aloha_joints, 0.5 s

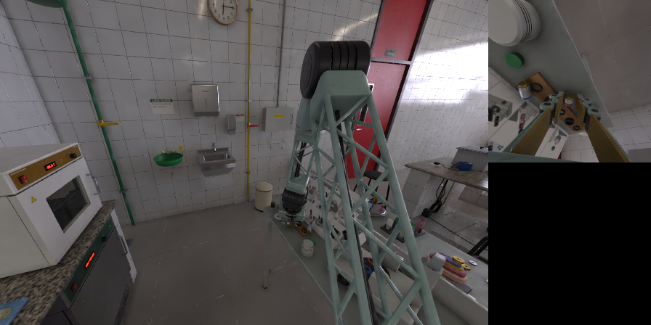R joints 22 36 130 25 -16 -12, 701 -313 33, 40 -29 -87, 59 81 0, 33. Torso joints 65. Base. Camera 68 180 713, 88 -30 -37, -32 -95 0
[0.382, 0.628, 2.268, 0.439, -0.287, -0.202, 0.19, 0.065, 0.000, 0.000, 0.000]

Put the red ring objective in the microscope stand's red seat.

[0.382, 0.628, 2.267, 0.440, -0.286, -0.202, 0.08, 0.065, 0.000, 0.000, 0.000]
